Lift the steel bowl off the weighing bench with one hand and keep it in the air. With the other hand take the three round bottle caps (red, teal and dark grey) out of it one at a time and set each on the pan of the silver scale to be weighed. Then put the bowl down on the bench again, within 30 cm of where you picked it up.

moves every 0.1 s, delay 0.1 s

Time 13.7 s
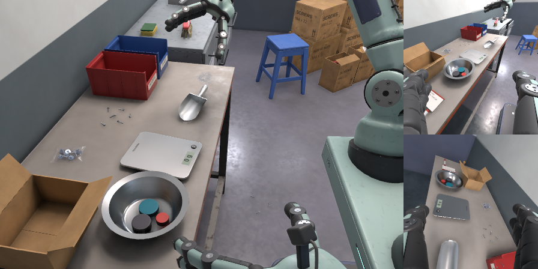C539 R496601497447545429416463540152t500408677i515590678m485590678e595534493 L515603322465542584592498540152t500592677i515409678m485409678e605515280

hold
Rt500504500i500497500m500497500 L499502502500499498500t500496500i500504500m500504500
Rt500507500i500493500m500493500 L498506505500498495500t500493500i500508500m500508500
Rt500510500i500490500m500490500 L497511509500497490500t500490500i500510500m500510500
Rt500510500i500489500m500489500 L495515512500495487500t500489500i500510500m500510500
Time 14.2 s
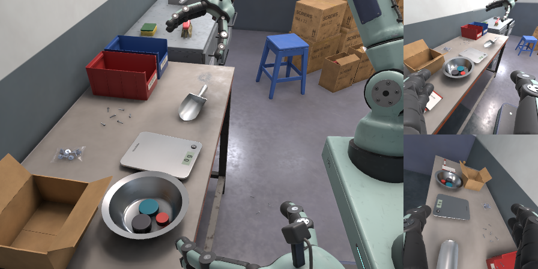C539 R496601497447545429416463540146t500415677i515583679m485583679e595534493 L514605324466544583590491542145t500585677i515417678m485417678e603516280

Rt500509500i500489500m500489500 L494518514500493484500t500490500i500510500m500510500
Rt500508500i500489500m500489500 L494519516500492483500t500492500i500511500m500511500
Rt500506499i500490499m500490499 L494519517500491482500t500494500i500511500m500511500
Rt500506499i500490499m500490499 L494520516499490483500t500495500i500511500m500511500
